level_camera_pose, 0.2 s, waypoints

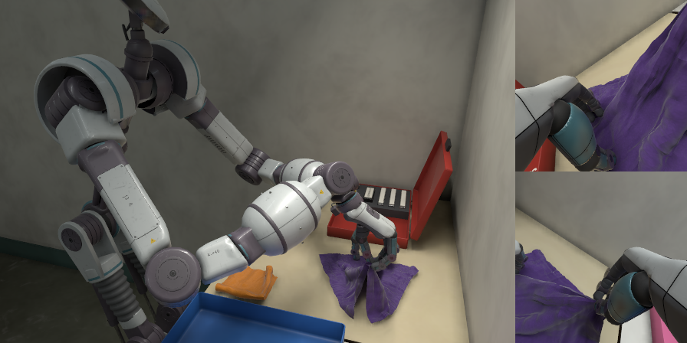R 297 654 979, -1 100 -1, 94 1 -33, 0, tips 22 54 151, 31 70 154, 6 67 153. L 353 779 1178, -1 100 0, -95 -1 32, 66, tips 21 -15 153, 30 -101 155, 6 -101 155. Base. Camera 802, 0 38 92, 100 0 0
R574664495499600499594501467000t500500500i500500500m500500500 L588695544499600500405499532066t500500500i500500500m500500500 B500500500

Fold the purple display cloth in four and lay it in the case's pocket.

R574664495499600499594501467001t501511496i499490497m499498499 L588696545500600500405500532066 B499500500
